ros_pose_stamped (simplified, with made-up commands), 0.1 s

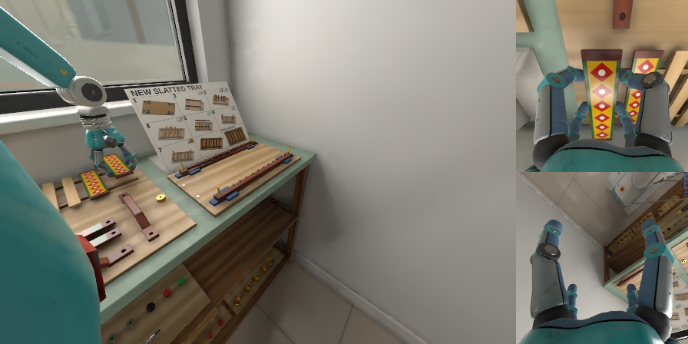R 444 -61 394, 0 0 -100, 0 100 0, 126, tips 0 -73 123, 72 0 123, 0 72 123, -72 0 123. L 197 688 62, -1 0 -100, -71 -71 1, 60, tips 0 37 122, 37 0 123, 0 -37 123, -37 0 123. Base. Head 42 32. Camera 143 60 331, 63 57 -53, 67 -74 0
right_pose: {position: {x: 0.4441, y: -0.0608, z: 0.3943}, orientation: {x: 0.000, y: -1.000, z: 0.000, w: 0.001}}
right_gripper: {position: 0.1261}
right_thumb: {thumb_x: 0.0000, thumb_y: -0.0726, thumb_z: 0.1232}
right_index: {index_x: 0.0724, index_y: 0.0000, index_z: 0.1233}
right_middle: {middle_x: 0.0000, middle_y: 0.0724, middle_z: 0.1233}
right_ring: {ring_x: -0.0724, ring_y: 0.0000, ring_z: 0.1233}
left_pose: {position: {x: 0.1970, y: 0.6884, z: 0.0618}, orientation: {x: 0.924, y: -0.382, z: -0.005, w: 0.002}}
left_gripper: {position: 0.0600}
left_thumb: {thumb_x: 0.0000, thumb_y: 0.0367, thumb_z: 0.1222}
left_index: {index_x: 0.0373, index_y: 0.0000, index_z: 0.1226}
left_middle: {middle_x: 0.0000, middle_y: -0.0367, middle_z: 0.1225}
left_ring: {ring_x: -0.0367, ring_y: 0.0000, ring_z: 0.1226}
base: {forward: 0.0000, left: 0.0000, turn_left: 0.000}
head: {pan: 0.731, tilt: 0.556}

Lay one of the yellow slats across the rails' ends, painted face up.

right_pose: {position: {x: 0.4440, y: -0.0611, z: 0.3942}, orientation: {x: 0.000, y: -1.000, z: 0.000, w: 0.000}}
left_pose: {position: {x: 0.2042, y: 0.6406, z: 0.0896}, orientation: {x: 0.924, y: -0.382, z: -0.005, w: 0.003}}
left_gripper: {position: 0.0452}
left_thumb: {thumb_x: 0.0000, thumb_y: 0.0272, thumb_z: 0.1202}
left_index: {index_x: 0.0221, index_y: 0.0000, index_z: 0.1192}
left_middle: {middle_x: 0.0000, middle_y: -0.0190, middle_z: 0.1181}
left_ring: {ring_x: -0.0191, ring_y: 0.0000, ring_z: 0.1183}
base: {forward: -0.0002, left: 0.0000, turn_left: 0.000}
